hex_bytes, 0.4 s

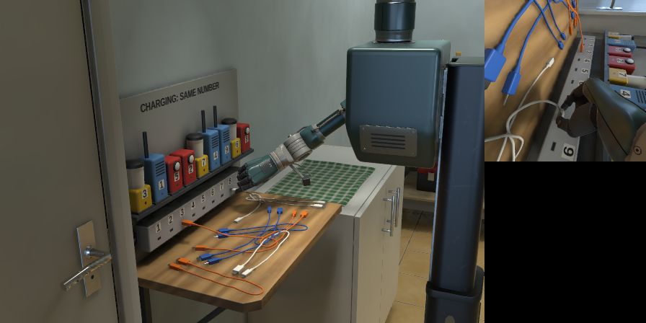R -25 560 1536, -68 60 42, -53 -2 -85, 5, tips 16 32 124, 16 60 125, 6 45 63, -10 43 56, -22 42 51. Base. Camera 625, -1 29 96, 100 3 0

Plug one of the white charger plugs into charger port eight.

7E28108287F47FC7BBFFF8028187F8800800800800800800800800800800800800800800800
